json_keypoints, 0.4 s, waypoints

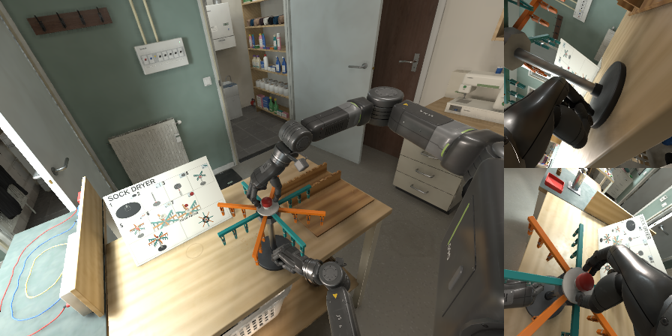R 500 -70 264, 0 0 -100, 70 71 0, 40, tips 15 20 124, 23 75 125, 6 74 125, -10 40 67, -22 39 60. L 461 -30 20, 63 22 -74, -75 41 -52, 0, tips 21 -44 80, 17 -51 125, 6 -43 75, -10 -40 66, -22 -38 60. Base. Camera 168 351 758, 55 -62 -56, -81 -57 -15
{"right": {"points": [499.6, -70.8, 384.0, 478.9, -91.8, 263.9, 520.9, -49.1, 264.1], "thumb": [14.8, 19.6, 124.4], "index": [23.4, 74.8, 125.1], "middle": [6.3, 74.4, 125.0], "ring": [-9.9, 40.3, 66.5], "little": [-21.7, 39.0, 60.0]}, "left": {"points": [384.5, -56.5, 109.1, 453.1, -25.5, 15.1, 468.0, -33.7, 25.5], "thumb": [21.5, -44.4, 80.3], "index": [16.7, -50.6, 125.3], "middle": [5.8, -43.3, 74.8], "ring": [-9.9, -40.0, 66.2], "little": [-22.3, -38.4, 59.6]}, "base": [0.0, 0.0, 0.000]}

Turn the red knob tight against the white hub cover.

{"right": {"points": [499.8, -70.9, 383.3, 483.1, -86.2, 263.2, 517.1, -54.4, 263.5], "thumb": [14.8, 24.1, 124.4], "index": [23.4, 65.0, 125.1], "middle": [6.3, 64.7, 125.0], "ring": [-10.0, 40.3, 66.6], "little": [-21.5, 39.1, 60.0]}, "left": {"points": [384.3, -55.3, 101.4, 451.2, -23.5, 6.5, 466.4, -31.8, 16.5], "thumb": [21.4, -44.5, 80.4], "index": [17.7, -44.0, 122.4], "middle": [5.7, -43.3, 75.6], "ring": [-10.1, -40.2, 65.9], "little": [-22.3, -38.4, 59.5]}, "base": [-0.1, 0.0, 0.000]}
